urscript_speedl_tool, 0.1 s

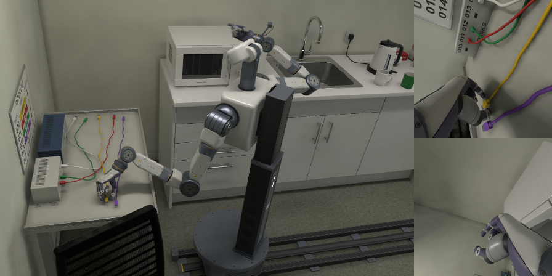R 196 730 2118, -88 -37 -31, -37 12 92, 14, tips 15 26 125, 16 67 125, 6 44 75, -10 40 66, -21 39 59. L -350 1288 1312, 11 85 -51, 98 1 22, 16, tips 15 -25 125, 15 -68 125, 6 -44 74, -10 -40 66, -21 -39 60. Base. Camera 1303, 5 57 82, 100 -8 0

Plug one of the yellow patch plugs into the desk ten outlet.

speedl(in_tool([0.000, 0.000, 0.000, 0.00, 0.00, 0.00]), a=5) # right
rq_move(217) # right
set_thumb([0.000, 0.000, 0.000]) # right
set_index([0.000, 0.000, 0.000]) # right
set_middle([0.000, 0.000, 0.000]) # right
set_ring([0.000, 0.000, 0.000]) # right
set_little([0.000, 0.000, 0.000]) # right
speedl(in_tool([0.000, 0.000, 0.000, 0.00, 0.00, 0.00]), a=5) # left
rq_move(214) # left
set_thumb([0.000, 0.000, 0.000]) # left
set_index([0.000, 0.000, 0.000]) # left
set_middle([0.000, 0.000, 0.000]) # left
set_ring([0.000, 0.000, 0.000]) # left
set_little([0.000, 0.000, 0.000]) # left
set_base([0.000, 0.000, 0.00])
